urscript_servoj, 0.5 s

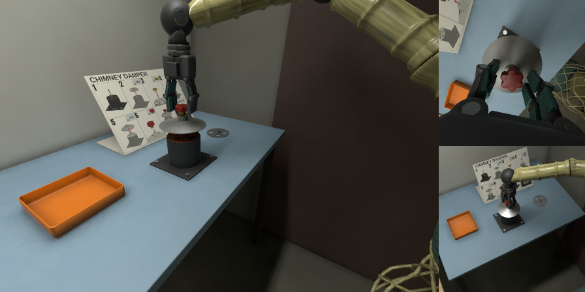R joints 135 39 39 93 124 72 131, 791 -295 200, 0 1 -100, -99 13 0, 56. Torso joints 559. Camera 570 289 375, 15 -88 -45, -98 -18 3
servoj([2.3482, 0.6722, 0.6794, 1.6292, 2.1725, 1.2512, 2.2894])
rq_move(128)
set_torso([0.559])

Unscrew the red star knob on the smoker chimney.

servoj([2.3970, 0.6161, 0.5822, 1.6277, 2.2482, 1.1970, 2.8047])
rq_move(126)
